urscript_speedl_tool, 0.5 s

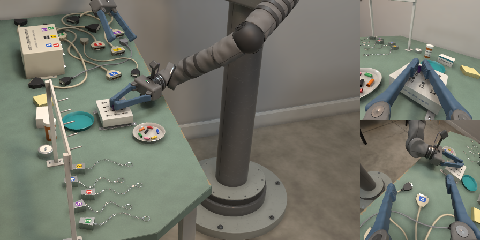R -181 981 1941, 51 62 -59, -46 -38 -80, 124. L -180 1065 1636, -72 3 -69, -69 -3 72, 7. Camera 1128, 2 57 82, 100 -3 0

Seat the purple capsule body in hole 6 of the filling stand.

speedl(in_tool([0.000, 0.000, 0.000, 0.00, 0.00, 0.00]), a=5) # right
rq_move(0) # right
speedl(in_tool([0.000, 0.000, 0.000, 0.00, 0.00, 0.00]), a=5) # left
rq_move(231) # left
